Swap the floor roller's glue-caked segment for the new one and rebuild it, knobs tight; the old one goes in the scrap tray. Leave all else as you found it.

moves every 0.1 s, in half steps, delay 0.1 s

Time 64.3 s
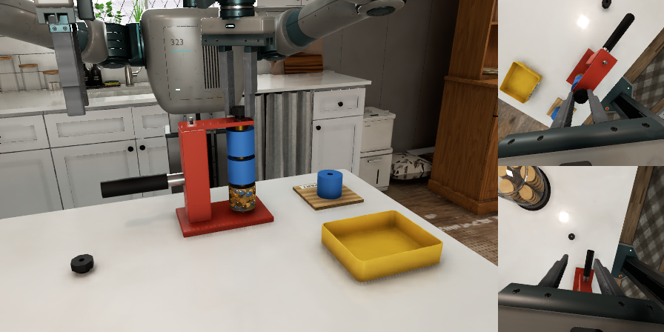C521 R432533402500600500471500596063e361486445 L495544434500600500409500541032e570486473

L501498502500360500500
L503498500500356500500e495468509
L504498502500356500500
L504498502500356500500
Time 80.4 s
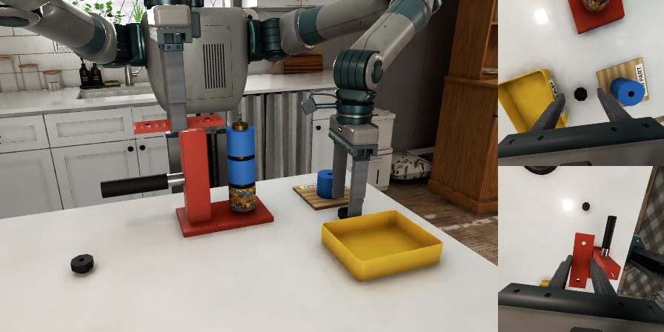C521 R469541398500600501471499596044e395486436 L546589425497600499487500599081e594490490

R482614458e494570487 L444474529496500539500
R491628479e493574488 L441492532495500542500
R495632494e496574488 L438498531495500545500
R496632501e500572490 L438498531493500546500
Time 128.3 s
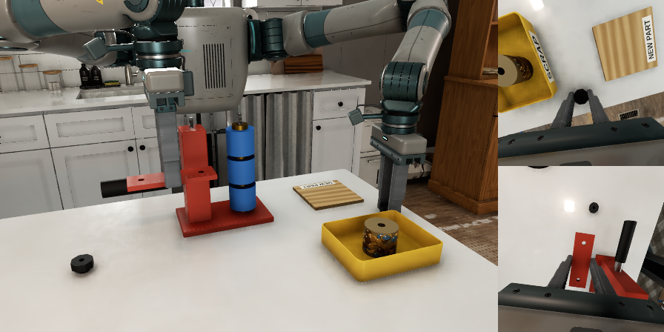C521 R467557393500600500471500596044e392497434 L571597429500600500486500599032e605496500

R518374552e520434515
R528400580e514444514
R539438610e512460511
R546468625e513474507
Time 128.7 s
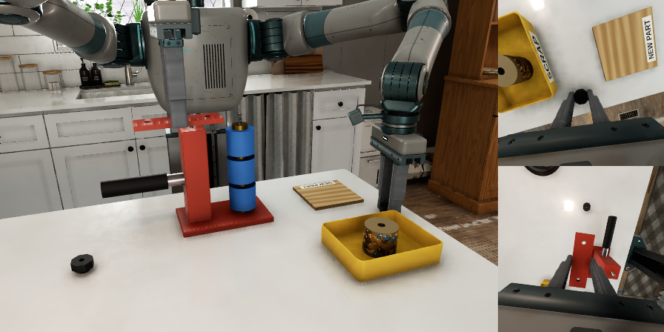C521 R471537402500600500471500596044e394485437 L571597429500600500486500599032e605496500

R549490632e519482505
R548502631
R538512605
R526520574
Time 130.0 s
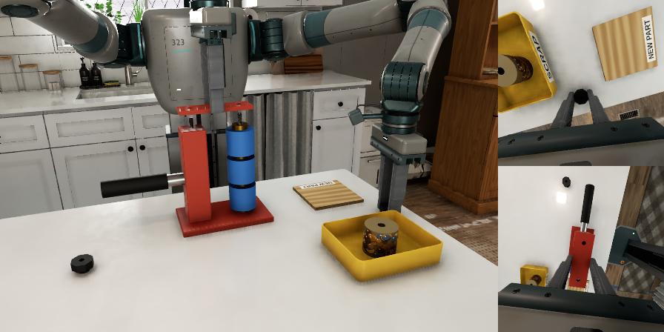C521 R483540430500600500471500596044e399482437 L571597429500600500486500599032e605496500

R497496502
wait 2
R497498502
R497502502
R497508502
R497510502
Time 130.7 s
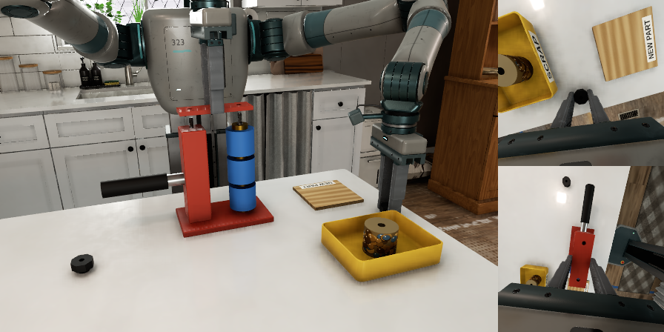C521 R483540430500600500470500596044e399483437 L571597429500600500486500599032e605496500

R498510501
R498510501
R497510502
R497510502
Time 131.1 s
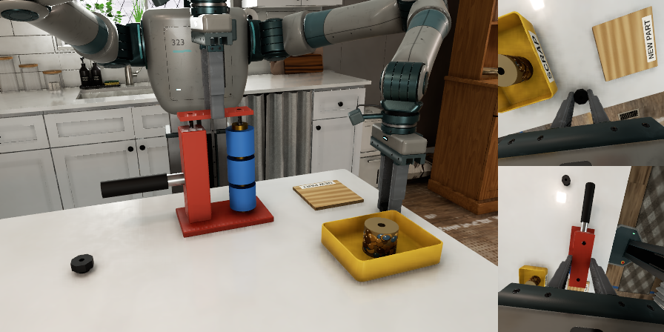C521 R483543430500600500471500596044e399484437 L571597429500600500486500599032e605496500

R496510501
R496510501
R497510502
R497510502
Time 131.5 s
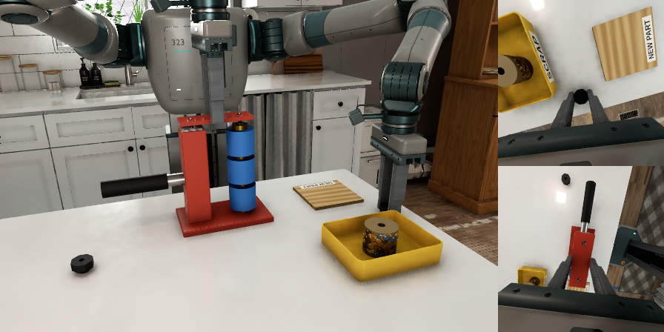C521 R483545430500600500471500596044e398486436 L571597429500600500486500599032e605496500

R497508502
R497504502
hold
hold
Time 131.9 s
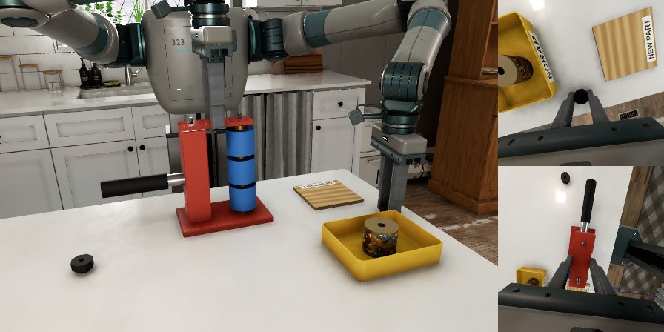C521 R483547430500600500470500596044e398487436 L571597429500600500486500599032e605496500

R497498502500502500510
R497496502500502500518
hold
R498494501
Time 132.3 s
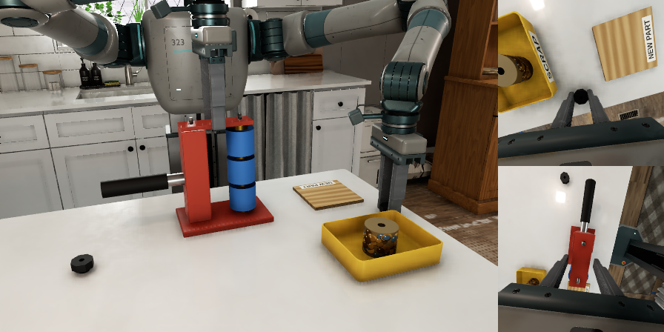C521 R483547430500600500471500596062e398487436 L571597429500600500486500599032e605496500

R498474501
R494452499e501474507
R476436486e487468510
R453436466e468472511
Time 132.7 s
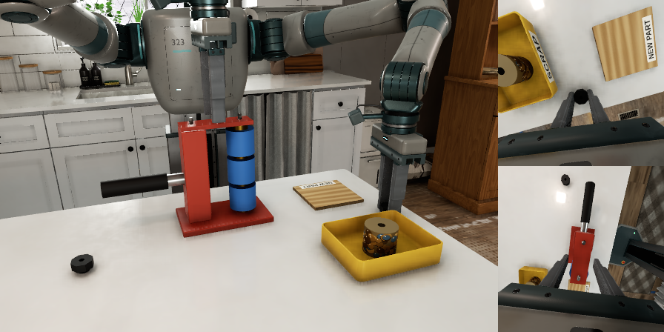C521 R483542430500600500471500596062e398485437 L571597429500600500486500599032e605496500

R425454445
R407480428
R398496420
R394504418
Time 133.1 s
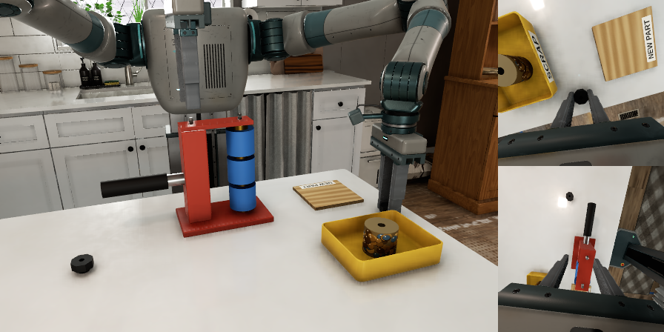C521 R471536420500600500471500596062e390482438 L571597429500600500486500599032e605496500

R395504420e431520506
R395508420e433518510
R396516421
R398528423498498501490
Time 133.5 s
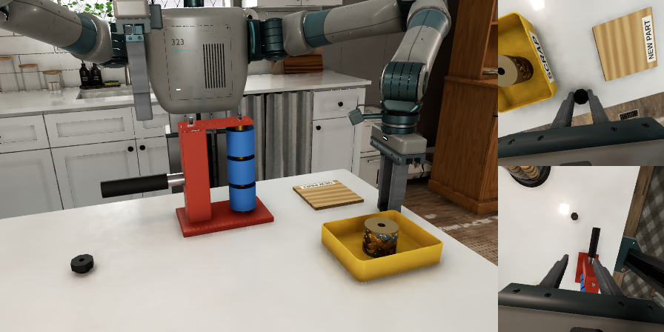C521 R453537406500600501471500596062e378485440 L571597429500600500486500599032e605496500

R407550428
R419574440
R435598454e466554499
R453612466
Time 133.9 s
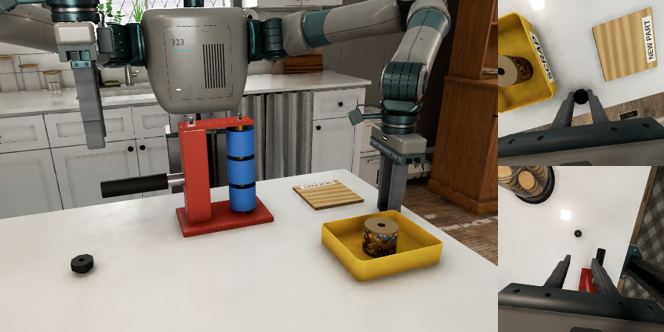C521 R438546395500600501470499596052e368492441 L570597429500600500486500599032e605496500

R463620476
R469624481
R471624482
R473618486e489560499
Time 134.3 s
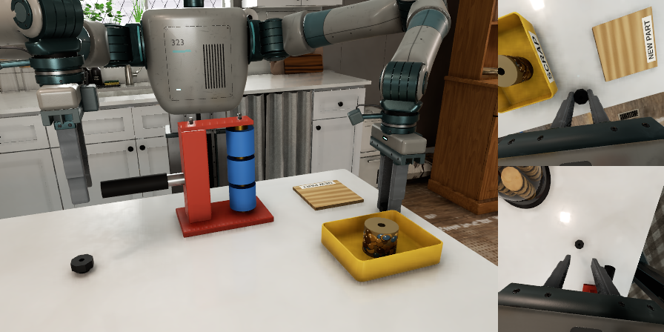C521 R431567390500600500470500596052e363502441 L571597429500600500486500599032e605496500

R477598487
R483572491
R489542496
hold
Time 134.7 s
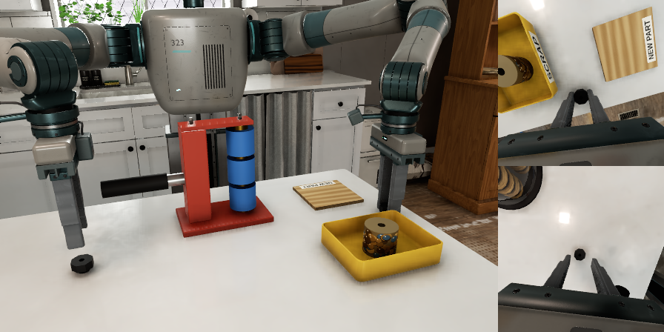C521 R428583388500600500471500596052e361511441 L570597429500600500486500599032e605496500

hold
hold
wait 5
R502498503
hold
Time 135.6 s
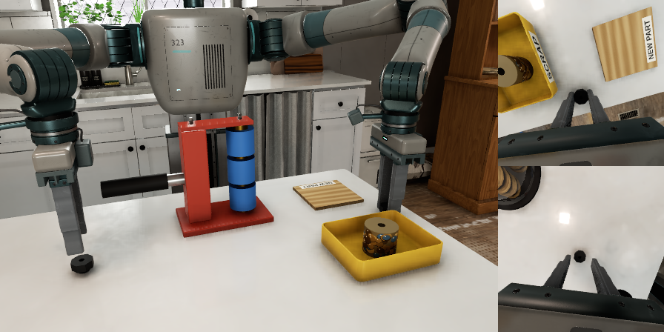C521 R427585387500600500471500596052e361512441 L570597429500600500486500599032e605496500

hold
hold
hold
R500516500500504500500
R502534499500508500500
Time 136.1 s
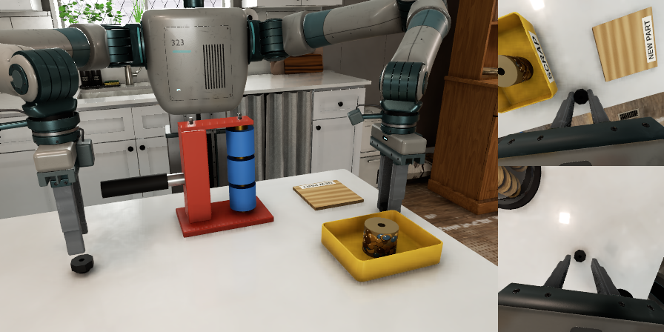C521 R428585387500600500471500596052e361512441 L570597429500600500486500599032e605496500

R502546499500510500500
R502548499
R499542498
R498536501
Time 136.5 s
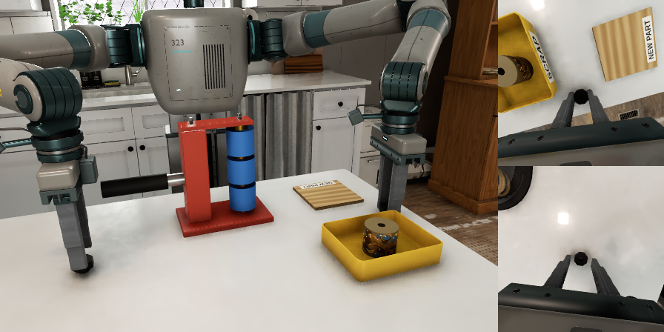C521 R428592387500600500475500597052e362516440 L570597429500600500486500599032e605496500

hold
R498510504
hold
hold
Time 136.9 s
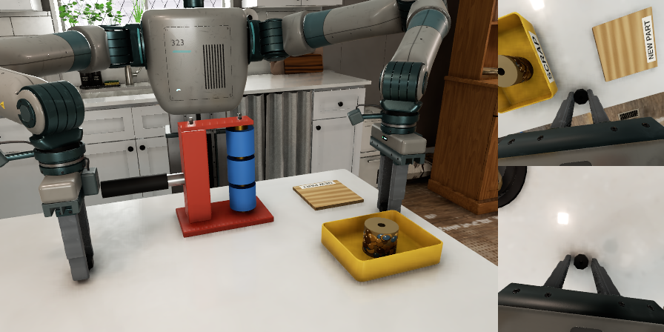C521 R428596387500600500475500597052e362518440 L570596429500600500486500599032e605496500

hold
R498498501500502500460
R498498501500502500460
R498498501500500500460
R500498503500500500490
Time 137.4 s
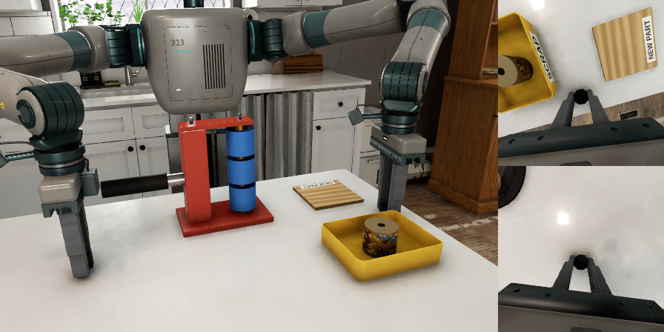C521 R428596387500600500476500597032e362519440 L570596429500600500486500599032e605496500

R500498503500500500490
R500498503500500500490
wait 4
L497474502
L494448502
L480416503500502500500e490458500
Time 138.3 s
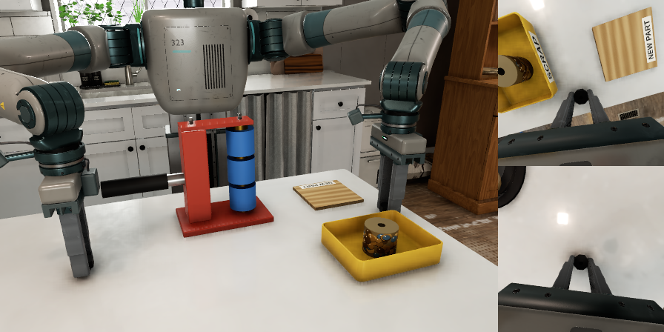C521 R428596387500600500476500597032e362519440 L570596429500600500486500599032e605496501

L463398504500504500500e483444498
L440390505500508500500
L425390506500508500500
L417394508502510499500
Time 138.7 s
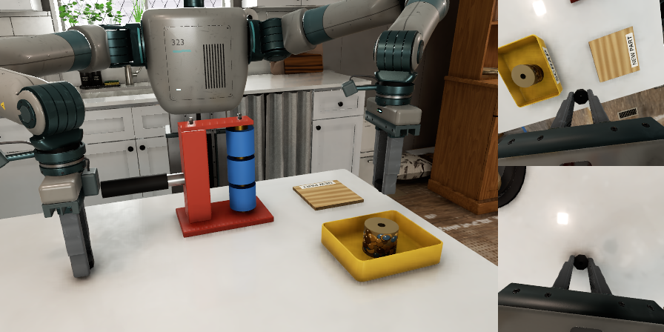C521 R428596387500600500476500597032e362518440 L565581429500600500488500599032e604487502

L414396507502510499500
L414396507500510500500
L413396506500508500500
L414396507500510500500
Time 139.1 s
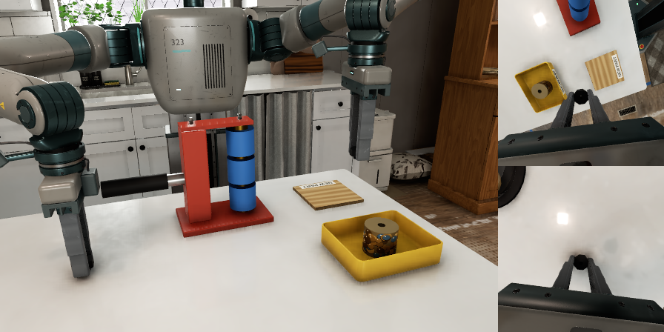C521 R428596387500600500476500597032e362518440 L551563430500600500494500600032e598478500

L414398507501510502500
L411400507501510502500e444444478
L405408506501510502500
L394424508500510500500
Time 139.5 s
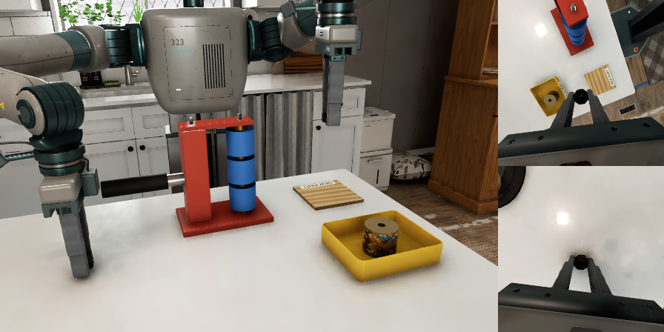C521 R428596387500600500476500597032e362518440 L537546431500600500499500600032e590468497

L384442508500510500500
L375464507500510500500
L373482507500510500500
L371496508498508501500
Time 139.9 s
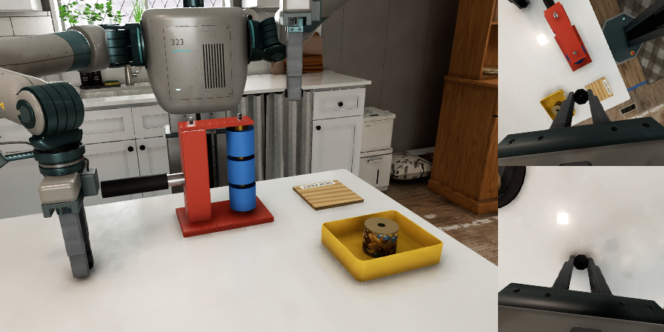C521 R428596387500600500476500597032e362518440 L518535432501600500505500600032e578460492

L378506508500508503500
L407516505500506503500
R501498502 L443524505
L475526504
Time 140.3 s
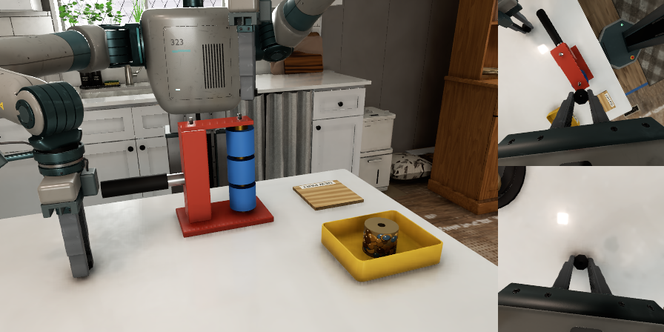C521 R428596387500600500476500597032e362518440 L497536433500600500510500600032e565458485

L493522503
hold
hold
hold
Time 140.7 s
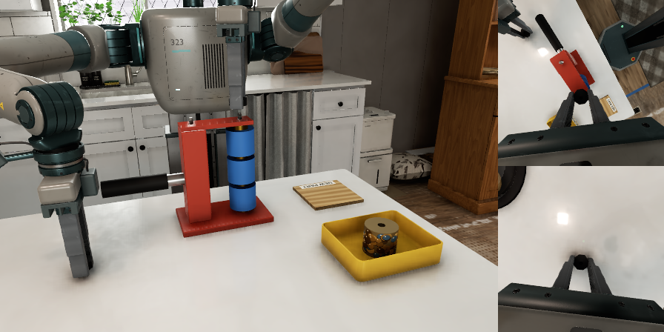C521 R428596387500600500476500597032e362518440 L494540433500600500510500599032e563459483

hold
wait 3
L505498503
hold
hold
